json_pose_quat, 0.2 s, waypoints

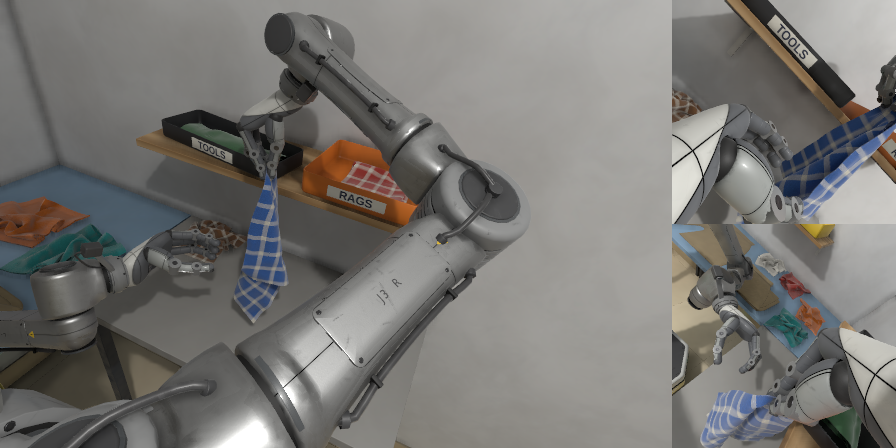R 601 -34 425, 2 -14 -99, -18 97 -14, 0, tips 17 44 135, 27 53 135, 6 53 136, -11 51 131. L 510 33 256, 47 -87 -14, -88 -47 0, 43, tips 14 -21 134, 25 -81 135, 7 -81 135, -12 -81 131. Base. Camera 62 -352 752, 78 25 -57, 38 -91 13
{"right": {"position": [0.601, -0.034, 0.425], "rotation": [0.005, -0.090, 0.993, -0.071], "gripper": 0.000, "thumb": [0.017, 0.044, 0.135], "index": [0.027, 0.053, 0.135], "middle": [0.006, 0.053, 0.136], "ring": [-0.011, 0.051, 0.131]}, "left": {"position": [0.510, 0.033, 0.256], "rotation": [0.337, 0.649, -0.387, 0.561], "gripper": 0.043, "thumb": [0.014, -0.021, 0.134], "index": [0.025, -0.081, 0.135], "middle": [0.007, -0.081, 0.135], "ring": [-0.012, -0.081, 0.131]}, "base": [0.000, 0.000, 0.000]}

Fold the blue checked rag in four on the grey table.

{"right": {"thumb": [0.020, 0.069, 0.125], "index": [0.022, 0.042, 0.131], "middle": [0.006, 0.044, 0.132], "ring": [-0.011, 0.052, 0.131]}, "left": {"middle": [0.006, -0.080, 0.135]}}
